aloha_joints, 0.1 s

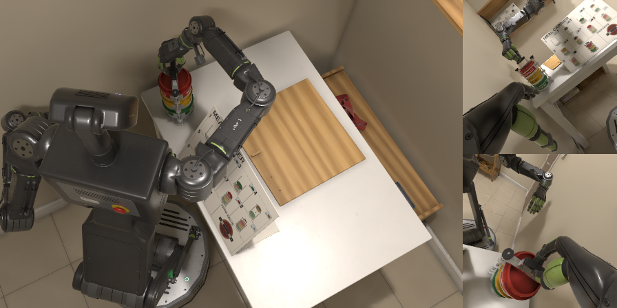R joints 83 23 -83 76 116 -74 -64, 479 -12 255, -1 0 -100, -39 92 0, 12, tips 17 32 124, 23 59 125, 10 58 126, -10 43 56, -22 42 51. L joints -35 12 38 132 86 -85 -66, 234 252 143, 21 -31 -93, -55 75 -37, 96, tips 15 12 123, 21 -106 124, 4 -106 125, -13 -107 122, -28 -104 102. Torso joints 472. Base. Camera -356 -372 1650, 39 6 -92, 24 -97 4
[-0.605, 0.210, 0.668, 2.310, 1.501, -1.481, -1.158, 1.00, 0.015, 0.012, 0.123, 0.021, -0.106, 0.124, 0.004, -0.106, 0.125, -0.013, -0.107, 0.122, -0.028, -0.104, 0.102, 1.443, 0.399, -1.456, 1.327, 2.018, -1.296, -1.121, 0.12, 0.017, 0.032, 0.124, 0.023, 0.059, 0.125, 0.010, 0.058, 0.126, -0.010, 0.043, 0.056, -0.022, 0.042, 0.051, 0.472, 0.000, 0.000, 0.000]

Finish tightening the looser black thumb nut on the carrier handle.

[-0.607, 0.208, 0.668, 2.310, 1.502, -1.481, -1.161, 1.00, 0.015, 0.012, 0.123, 0.021, -0.106, 0.124, 0.004, -0.106, 0.125, -0.013, -0.107, 0.122, -0.028, -0.104, 0.102, 1.455, 0.399, -1.453, 1.332, 2.021, -1.307, -1.118, 0.00, 0.019, 0.067, 0.107, 0.021, 0.043, 0.118, 0.005, 0.041, 0.116, -0.011, 0.042, 0.056, -0.022, 0.042, 0.051, 0.472, 0.000, 0.000, 0.000]
